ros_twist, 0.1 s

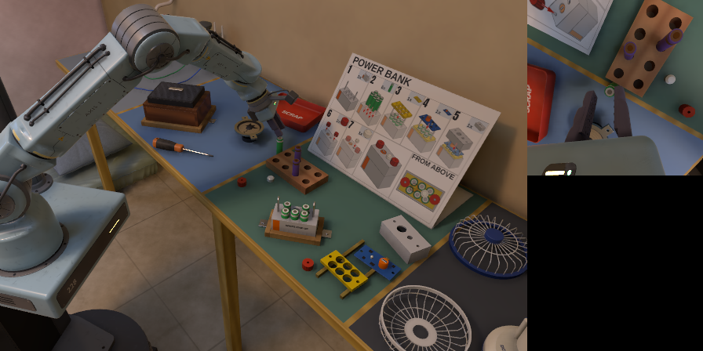R 524 465 94, 50 2 -86, 4 -100 0, 27. Base. Camera 706 -486 725, -18 76 -63, 97 23 0

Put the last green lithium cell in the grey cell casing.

twist: {linear: {x: 0.004, y: 0.007, z: -0.060}, angular: {x: 0.00, y: 0.00, z: 0.00}}
gripper: {position: 0.027}
cmd_vel: {linear: {x: 0.000, y: 0.000}, angular: {z: 0.00}}
